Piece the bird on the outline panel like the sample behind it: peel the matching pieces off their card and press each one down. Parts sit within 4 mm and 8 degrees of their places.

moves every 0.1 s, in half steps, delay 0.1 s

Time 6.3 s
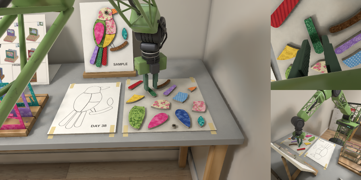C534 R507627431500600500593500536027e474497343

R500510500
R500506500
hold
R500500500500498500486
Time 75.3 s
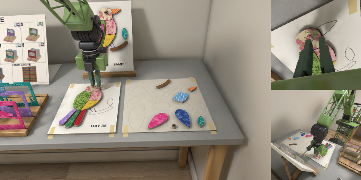C534 R454624438500600500598500481015e441490348

R597490494500528500500
R602498493500528500500
R602500493500528500500
R602500493500528500500
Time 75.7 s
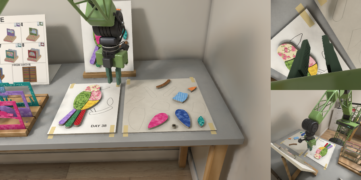C534 R475621437500600500592500460028e453490346

R602500493500528500500
R603500492502526499500
R603500492502526499500
R601500492499528498500
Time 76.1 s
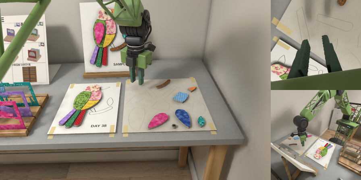C534 R497621435500600500581500442028e467494344

R602500493499528498500
R602502493500528500500
R602500493500528500500
R602500493500528500500
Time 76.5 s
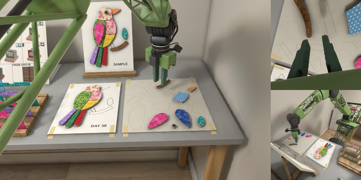C534 R520621434500600500567500426028e480500342

R599504493500528500500
R587506493502528499500
R572514495502526499500
R552514496500522500500
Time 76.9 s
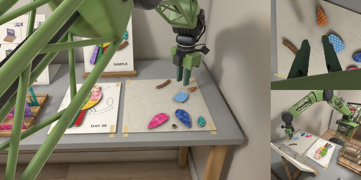C534 R543623432500600500547500412028e495510340

R531512497499518498500
R514508500
hold
hold
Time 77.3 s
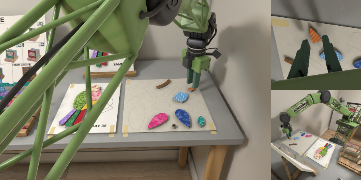C534 R549625432500600500538500408028e497513340

hold
R499512498
R499524498
R500526500
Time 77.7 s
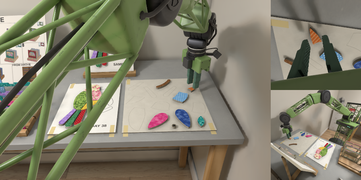C534 R549625432500600500538500408028e497514340

R500520500
R500512500
R500506500
R500502500
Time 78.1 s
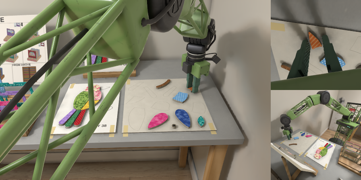C534 R549630432500600500538500408028e498516341

R500502500500502500487
hold
hold
hold
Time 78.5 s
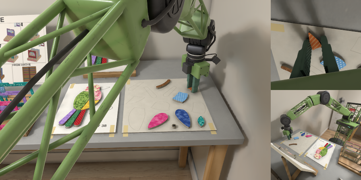C534 R549630432500600500537500407021e498516341

hold
R500500500500500500492
hold
hold
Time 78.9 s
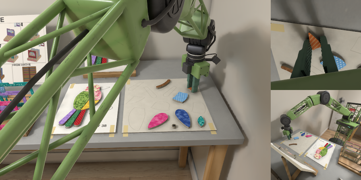C534 R549630432500600500537500407020e498516341

R500496500
R497490499
R487484501
R473478502500504500500
R452476506500508500500
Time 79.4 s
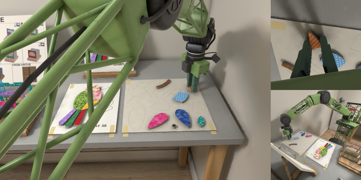C534 R548628432500600500537500407020e497514341

R433474509500508500500
R412478510500508500500
R402482509500510500500
R399488511501510502500
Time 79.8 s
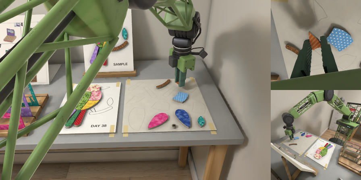C534 R534623433501600500532500405020e488506341

R399498511499510503500
R399500511498510501500
R396500510500510500500
R396500510500510500500
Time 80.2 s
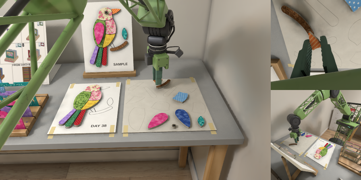C534 R511622436500600500524500403020e475499343

R397498512500510500500
R397500512500510500500
R398502509500510500500
R399504511498510501500
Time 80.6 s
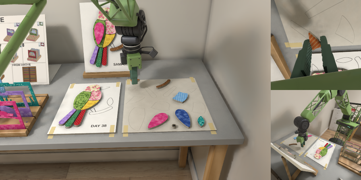C534 R488622438501600500516500401020e461494346

R401508512499510503500
R412512510501510502500
R427514508500510500500
R448516507500508500500
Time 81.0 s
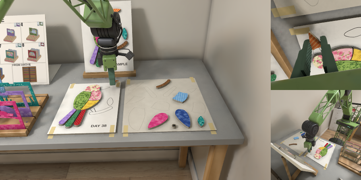C534 R467624440500600500509500400020e449493348

R469514503500506500500
R486506500500504500500
hold
R501500502
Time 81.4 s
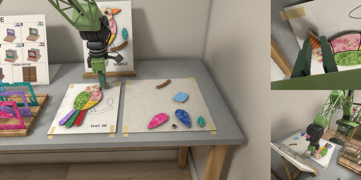C534 R459626441500600500504500400020e444494350

hold
hold
hold
R500504500
R499508498
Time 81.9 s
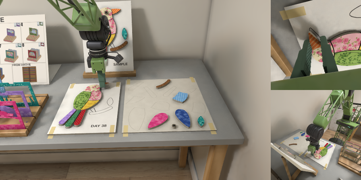C534 R459626441500600500504500400020e444494350

R499512498
R500514500
R500512500
R500508500
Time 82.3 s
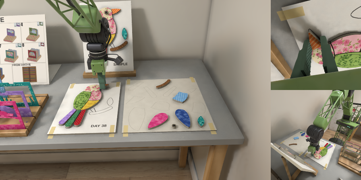C534 R459629441500600500504500400020e444495350

hold
R500502500500500500510
R500500500500500500505
hold
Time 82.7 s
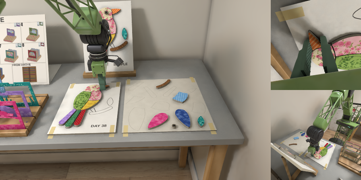C534 R459630441500600500504500400021e444496351

R500502500
hold
R500500500
hold
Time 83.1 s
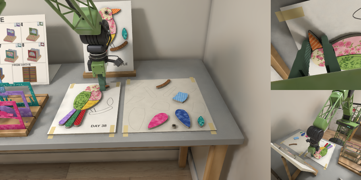C534 R459630441500600500504500400025e444496351

hold
hold
R500490500
R500482500
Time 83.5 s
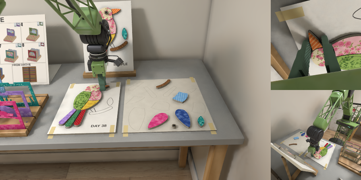C534 R459630441500600500504500400025e444496351

R501486502
R504496502
hold
hold
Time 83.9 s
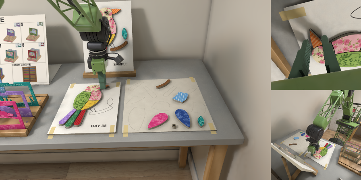C534 R460627441500600500504500400025e444495350

R500500500500500500475
hold
hold
hold
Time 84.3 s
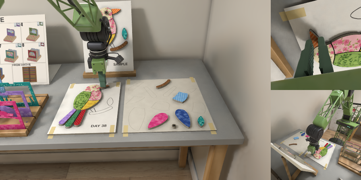C534 R460627441500600500504500400005e444495350

R500502500
R500508500
R500514500
R500516500
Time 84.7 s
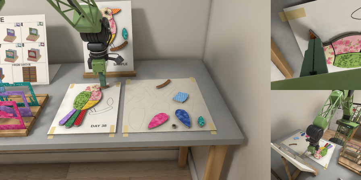C534 R460628441500600500504500400000e444495350

R500512500
R500510500
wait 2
R500502500
R501494502
R512486500500496500500
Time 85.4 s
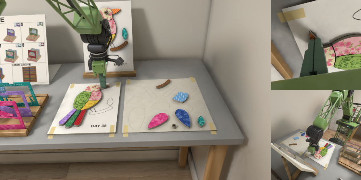C534 R460629441500600500504500400000e444496351

R526478500500490500500
R546472502500482500500
R562470502500476500521
R581478502500474500500
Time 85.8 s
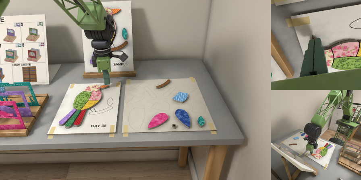C534 R465625441500600500511500401000e447494349

R594490503500472500500
R598498503500472500500
R597498501500474500500
R597500501500474500500
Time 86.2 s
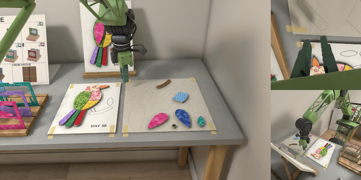C534 R487622442500600500534500406021e462498347

R596502504500474500500
R596500504500474500500
R595502502500474500500
R584508502502472499500
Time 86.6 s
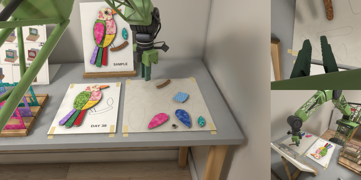C534 R508622443500600500552500415021e475505347

R569514502502474499500
R548516501500478500500
R531510500500484500500
R513506499500490500500
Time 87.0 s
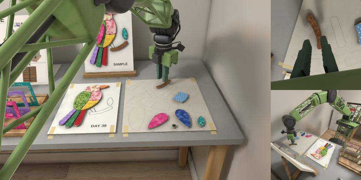C534 R522624443499600500567500426021e482511347

hold
hold
hold
R499512503
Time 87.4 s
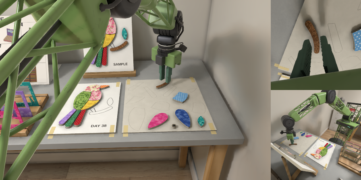C534 R523625443499600500569500428021e482512347

R501524502499502498500
R500528500
R499518498
R500512500
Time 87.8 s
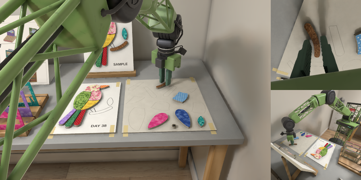C534 R523629443500600499568499427021e482514348

hold
hold
R500500500501500502488
hold
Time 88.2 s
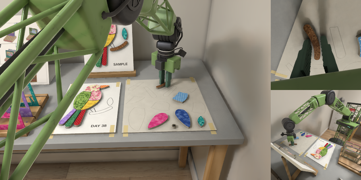C534 R523630443500600500568500427021e482515348

R500502500500500500500
hold
hold
R500500500500500500495
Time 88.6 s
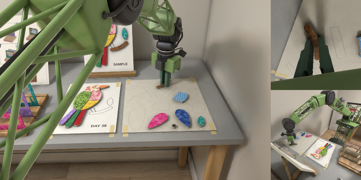C534 R523631443500600500568500427013e482515348

R500500500500500500504
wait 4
R500496500
R499490498
R491484494500502500500
